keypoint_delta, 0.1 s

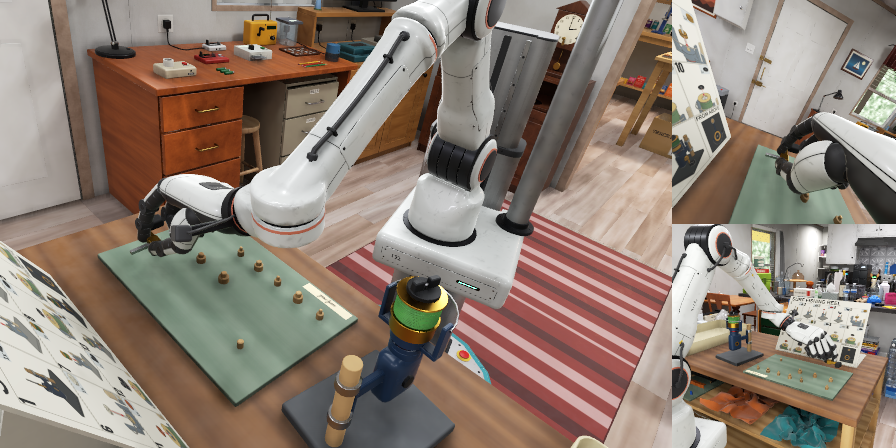R -206 465 589, -39 91 12, -57 -34 75, 0, tips 30 77 168, 34 109 179, 9 62 106, -14 58 94, -31 55 84. Base. Camera 520, 8 53 84, 99 -15 0

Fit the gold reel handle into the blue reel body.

R490494496522506513513502515t501506497i499489499m500500500r500500500l500500500 B500500500
